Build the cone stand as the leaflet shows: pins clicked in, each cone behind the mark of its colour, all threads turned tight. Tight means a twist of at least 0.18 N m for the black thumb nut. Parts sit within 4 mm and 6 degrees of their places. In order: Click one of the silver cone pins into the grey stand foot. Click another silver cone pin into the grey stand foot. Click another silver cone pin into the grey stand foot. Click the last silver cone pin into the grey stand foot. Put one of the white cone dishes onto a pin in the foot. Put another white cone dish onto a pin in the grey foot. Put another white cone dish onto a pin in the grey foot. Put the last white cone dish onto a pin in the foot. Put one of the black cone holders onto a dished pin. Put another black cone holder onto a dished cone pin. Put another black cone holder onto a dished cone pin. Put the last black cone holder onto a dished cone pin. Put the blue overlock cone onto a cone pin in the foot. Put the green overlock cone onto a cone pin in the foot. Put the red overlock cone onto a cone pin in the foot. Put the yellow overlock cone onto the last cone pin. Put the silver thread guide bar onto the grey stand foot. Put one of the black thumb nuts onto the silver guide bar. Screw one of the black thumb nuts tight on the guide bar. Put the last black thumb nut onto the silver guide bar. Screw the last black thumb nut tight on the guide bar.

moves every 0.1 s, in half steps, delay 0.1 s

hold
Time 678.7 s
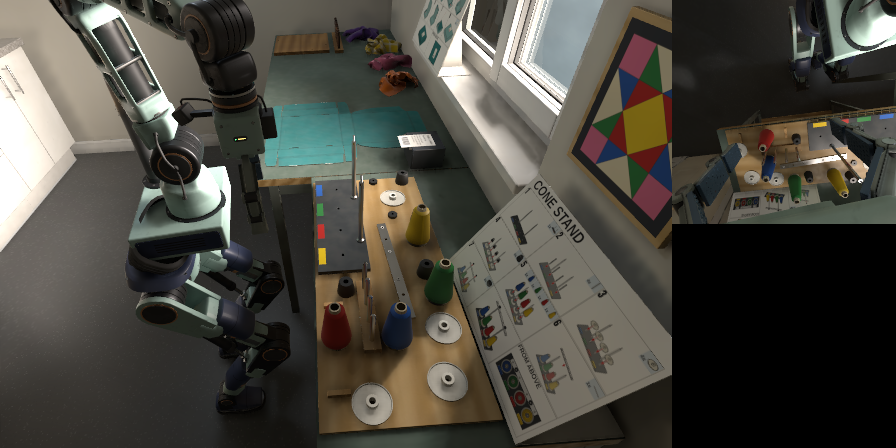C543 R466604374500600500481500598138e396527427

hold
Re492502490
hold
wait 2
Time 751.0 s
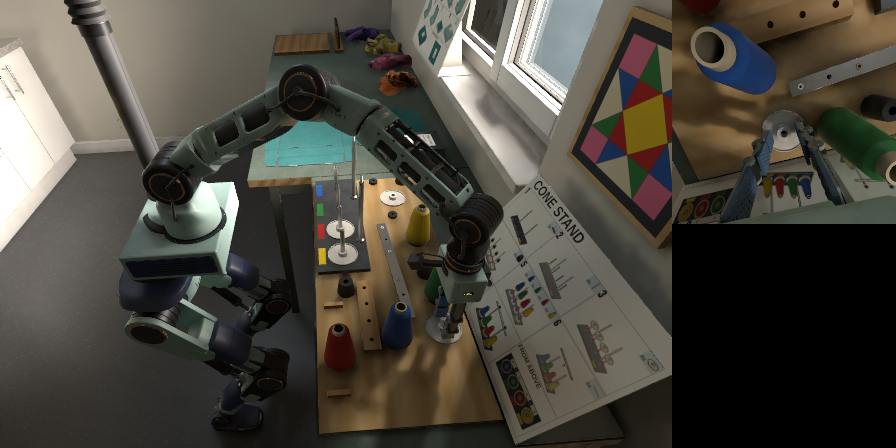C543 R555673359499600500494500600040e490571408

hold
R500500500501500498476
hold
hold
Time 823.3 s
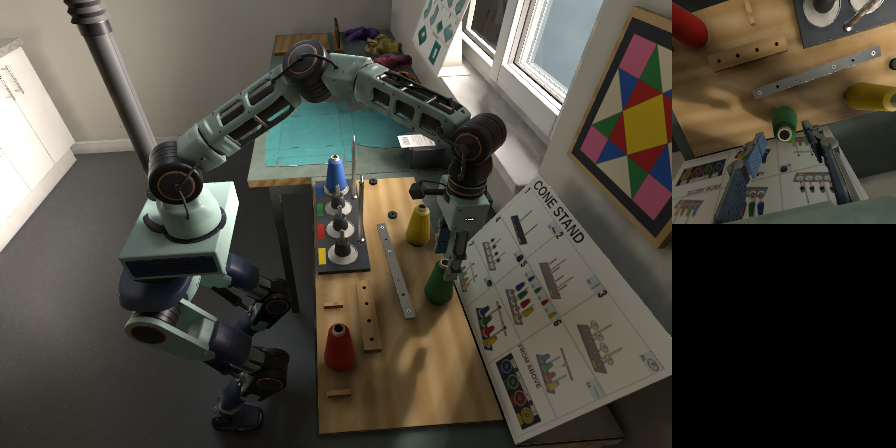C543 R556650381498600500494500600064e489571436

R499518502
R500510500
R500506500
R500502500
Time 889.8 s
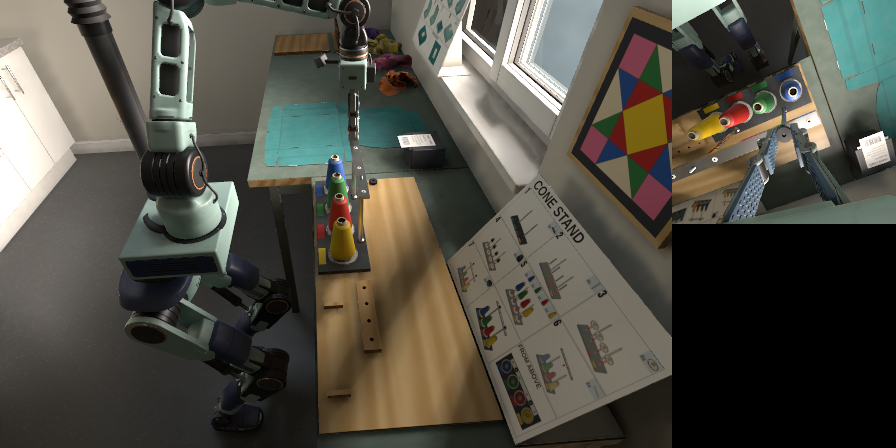C543 R511621469499600500519500598024e424539463

R502498497498612499500e495540558
R502498497498612499500
R502498497498608499500
R502498497498608499500e502546550
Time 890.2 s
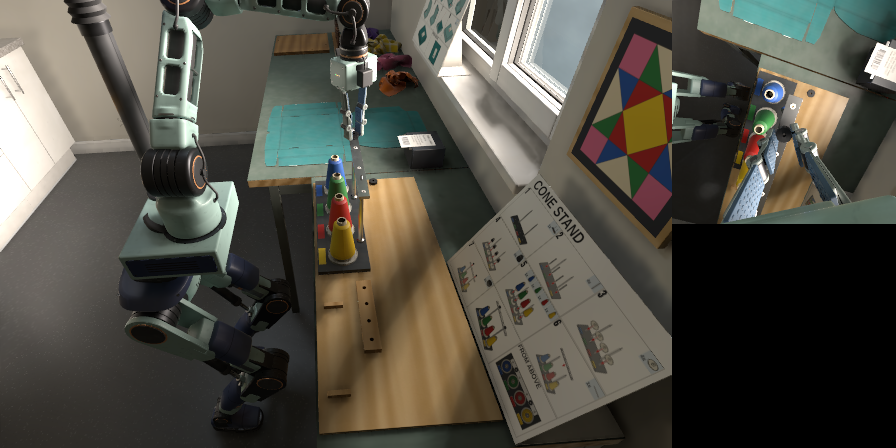C543 R511621470500600500586500551024e423546475

R502498497498610499500
R500498496498610499500
R500498496499610497500e507552542
R500498496498610499500
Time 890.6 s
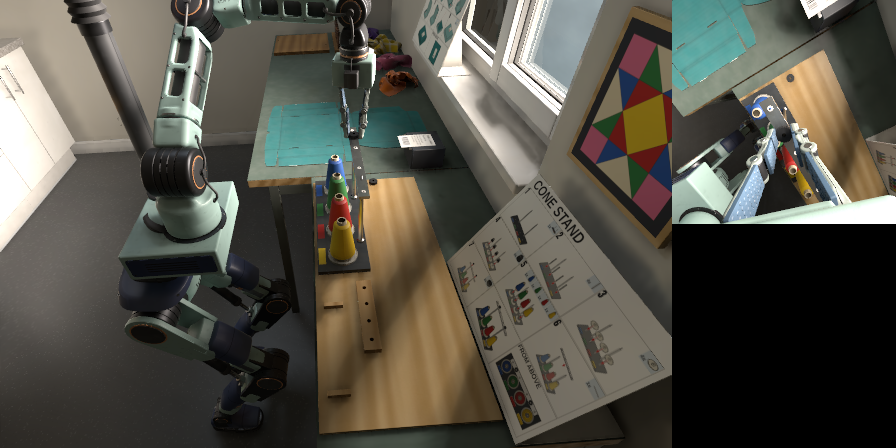C543 R511621470499600500596501471024e424556484

R500498496498610499500
R500498496498610499500e515548533
R500498496498602499500
R500498496498564499500
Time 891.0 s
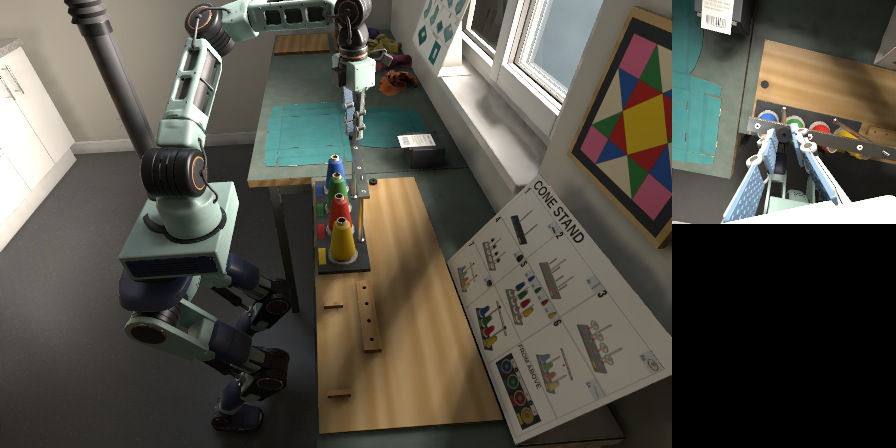C543 R511621470500600500543500409024e427567492

hold
hold
hold
R500498496500454500509
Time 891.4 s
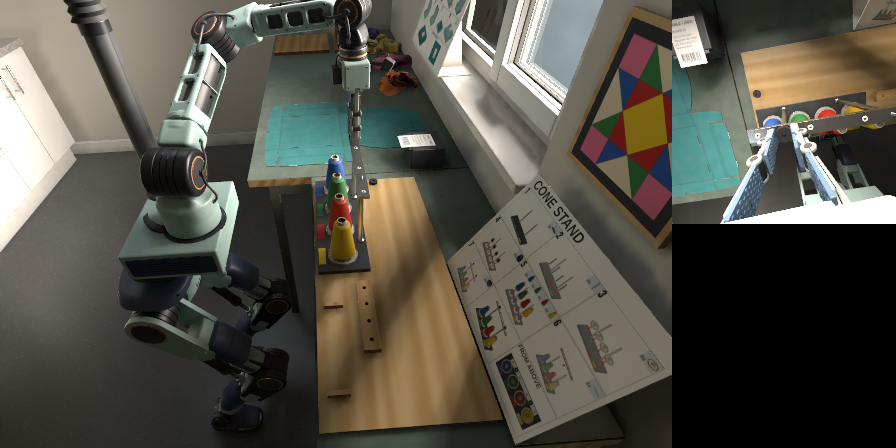C543 R511621470500600500515500401024e428570494

R500498496497408501500e489464479
R500498496497392501500
R501500503499392502500e487458471
R499500502500392500500
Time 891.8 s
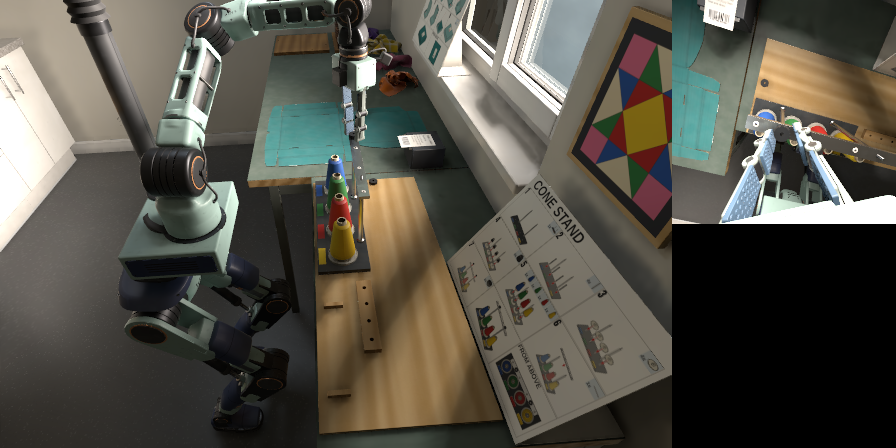C543 R511620469500600499565499424034e426563490

R500500500500390500500
R498500499500390500500e490456462
R500500500500392500500
R499500502497392501500
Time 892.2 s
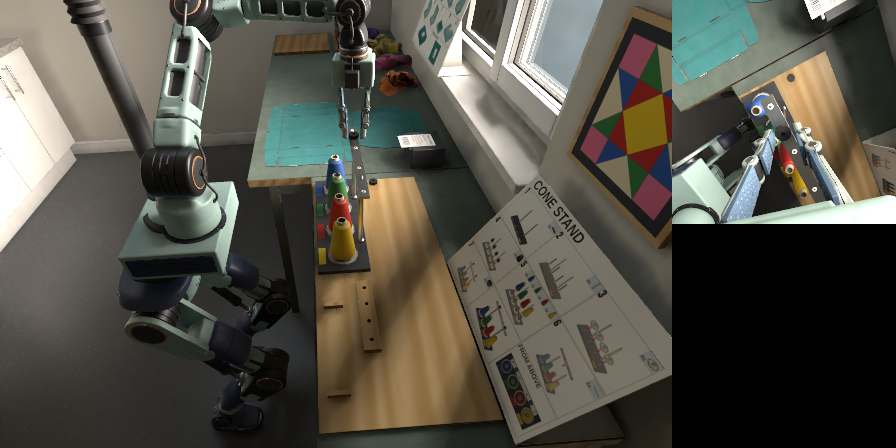C543 R511621469500600500600500496034e424553482

R500498500497390501500
R500500500500394500500e500462453
R500500500502392501500
R500500500500392500500
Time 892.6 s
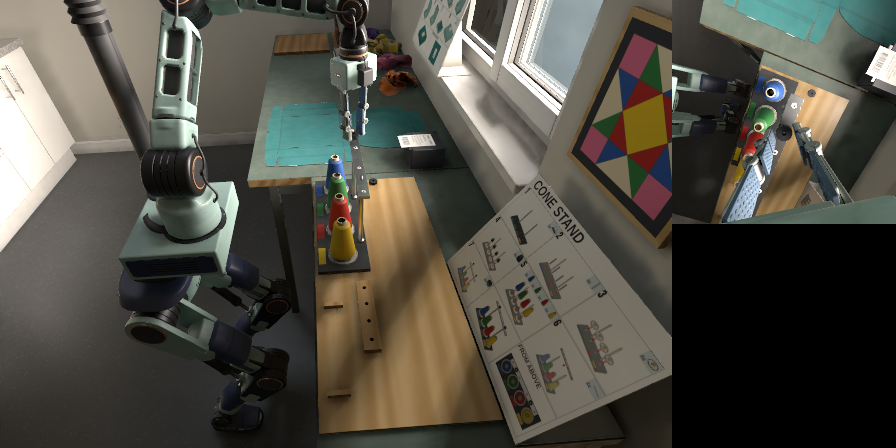C543 R511621469500600499570500571034e423544472

R500498500500392500500e506468452
R500500500500392500500
R500500500500392500500
R500500500499392502500e510480457
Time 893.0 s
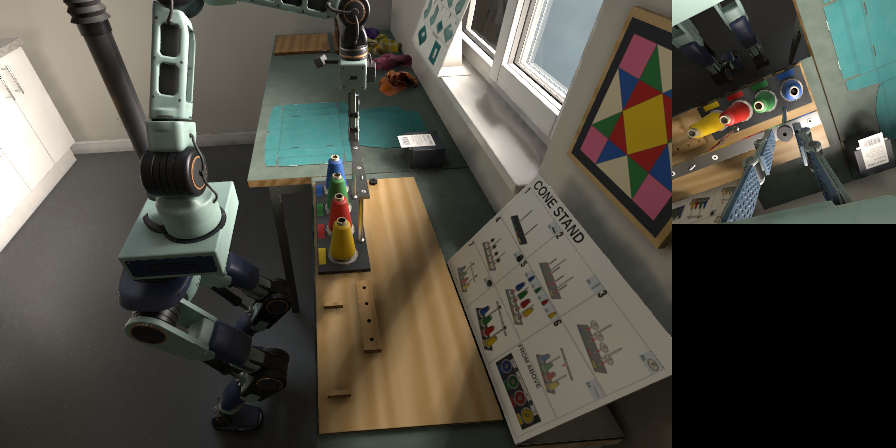C543 R511621469500600500496500600034e424537461

R500500500497392501500
R501500503500390500500e509488466
R500498500500390500500
R500500500500392500500
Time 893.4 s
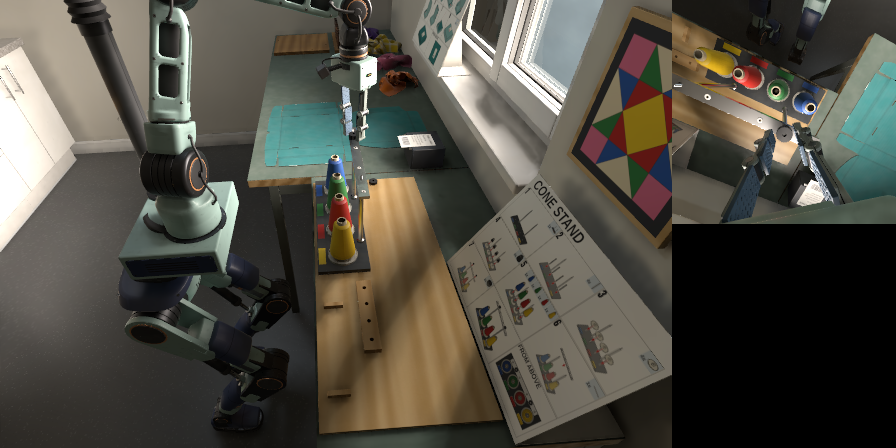C543 R511621469500600499424500565034e427533452

R500500500500392500500e509492477
R500500500500392500500
R499500502499390502500
R500500500499390502500
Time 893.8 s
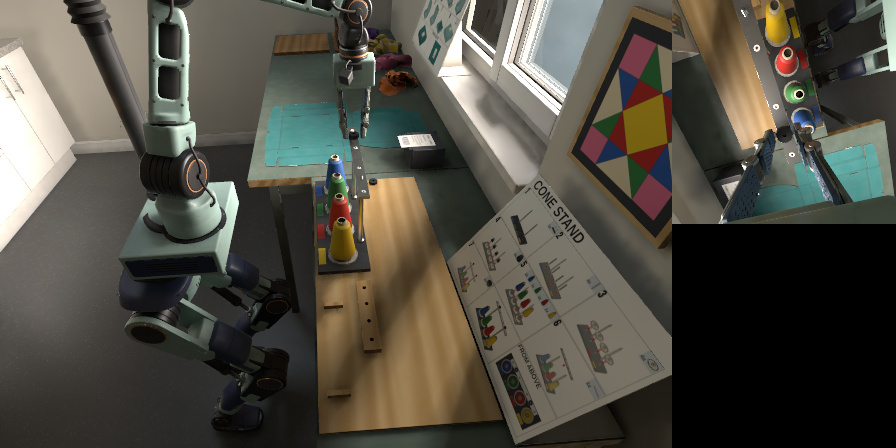C543 R511620469500600500401500488034e428531446

R500500500500392500500e504496486
R500500500500392500500
R500500500500400500500
R501500498500436500500
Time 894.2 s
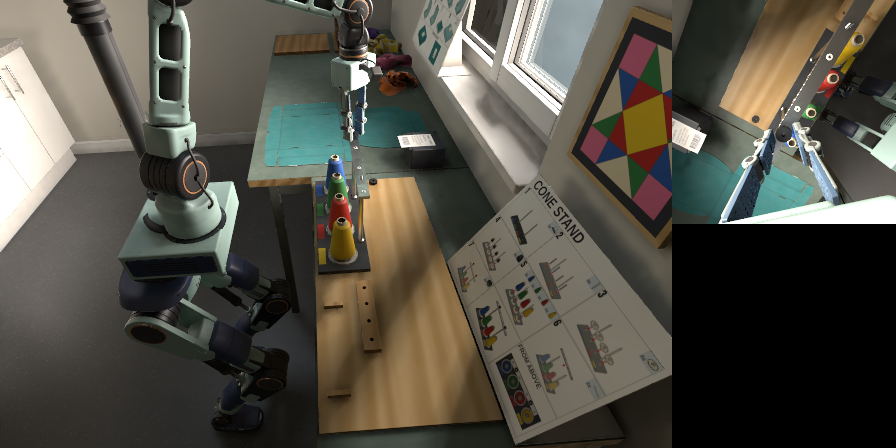C543 R511620469500600499442499418034e430530442

R498500499500486500489
R499500502500544500500
R500500500500588500500e493504515
R501500498500608500500
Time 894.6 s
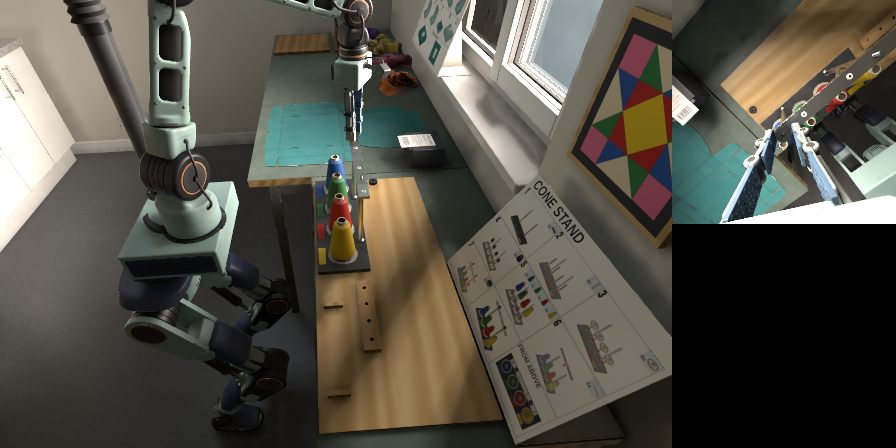C543 R511620469500600500454500411025e430530441

R501500498500610500500
R501500498500612500497e491504518
R499500497500610500500
R499500497498610499500
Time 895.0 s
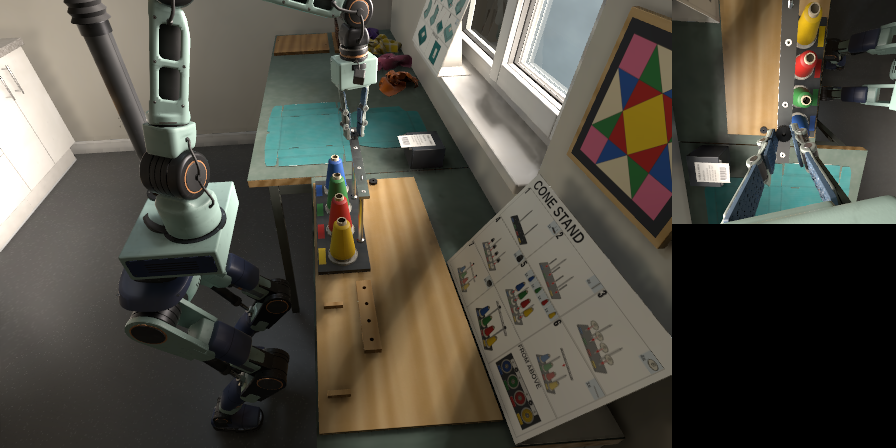C543 R511620469500600500404500474024e429531445

R499500497498612499500e489508526
R499500497500612500500
R499500497500612500500e488510535
R499498497500610500500
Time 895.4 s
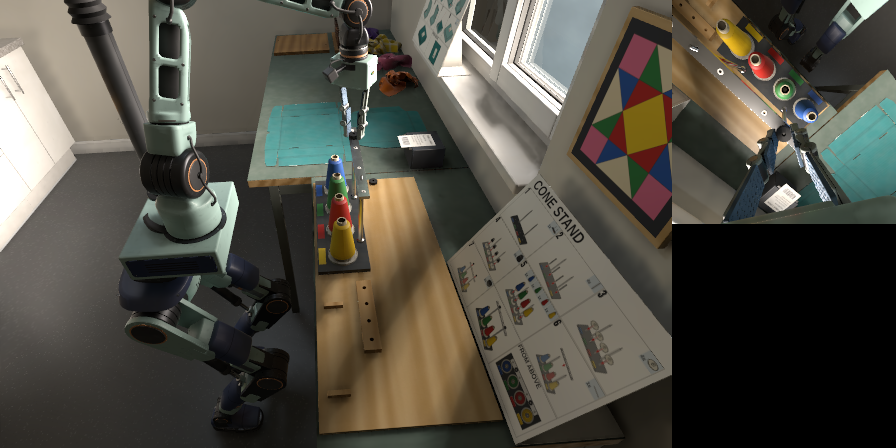C543 R511621469500600500416500554024e427533450

R499498497498610499500e487518541
R499498497498610499500
R499498497498612499500e489524549
R499498497500610500500
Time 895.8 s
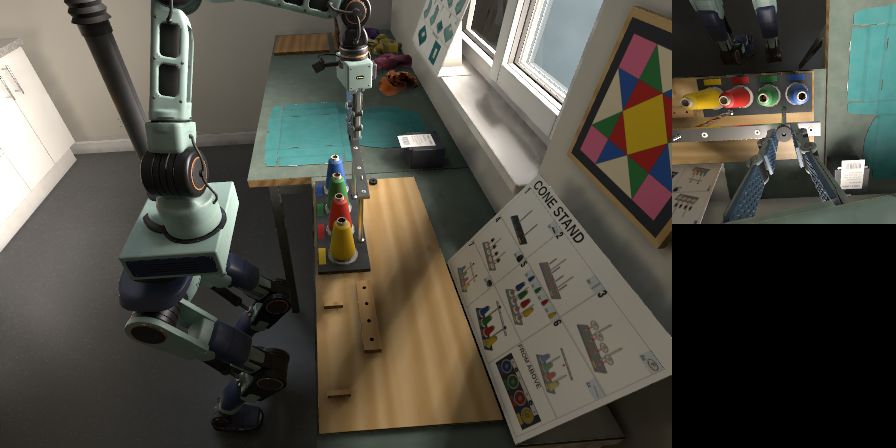C543 R511621469500600500484500599024e425536458

R499498497500608500500e491532553
R499498497498612499500
R499498497498612499500
R501498498498610499500e499542553
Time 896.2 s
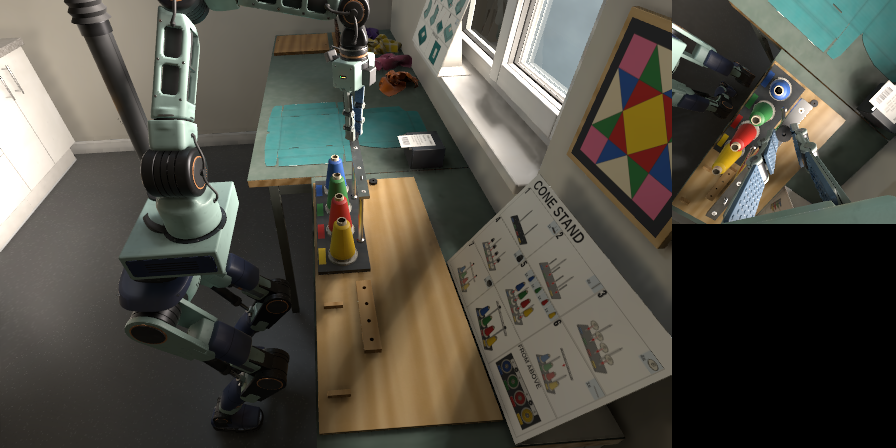C543 R511621469500600500563500578024e423543470

R502498497498608499500
R502498497499610497500e504548551
R502498497501610498500
R502498497498610499500
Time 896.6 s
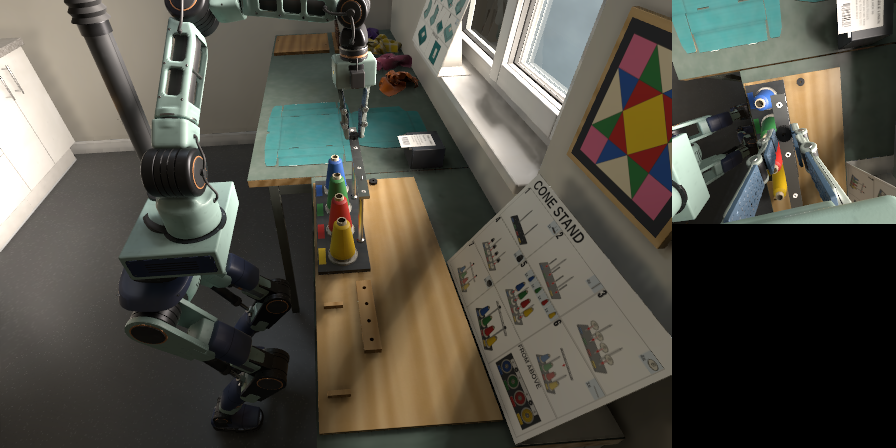C543 R511621469500600500600500506024e423552480

R502498497498610499500e509552543
R502498497498610499500
R502498497499612497500
R502498497499610497500e514550532
